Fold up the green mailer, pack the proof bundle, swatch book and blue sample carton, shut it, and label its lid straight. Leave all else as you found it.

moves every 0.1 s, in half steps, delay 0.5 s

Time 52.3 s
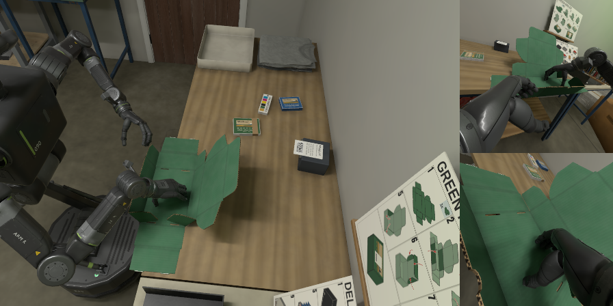C552 R449751393501600500586499551081t514499624i521595626m504593624r487595622l473594607e381730324 L409739448503549413401515505070t515496624i521411625m504411625r488411622l473412609e336694546

hold
Rm501505501 L506500495498500501500
Rt502502500 L508500493
Rm501505501
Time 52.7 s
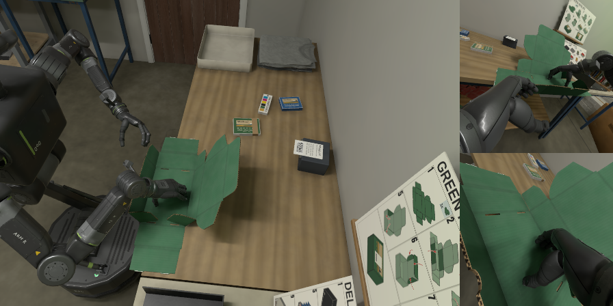C552 R449751393501600500586499551081t515499624i521595626m504593625r487595622l473594607e381730324 L409739448504548412401512502070t515496624i521411625m504411625r488411622l473412609e337694547

Rt502503500
Rm501506501
hold
L503500497
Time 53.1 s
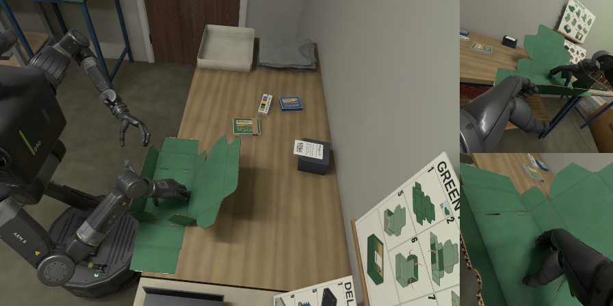C552 R449751393502600500586499551080t515499625i521594626m504593625r487595622l473595607e381730324 L409739448504547412401512502070t515496624i521411625m504411625r488411622l473412609e337694547

L514502488503498500500e535494504
Rm500506501 L525508483507494499500e570484508
L537514481513490500500
L541518486516488500500
Rm500507501 L547516484517486501500
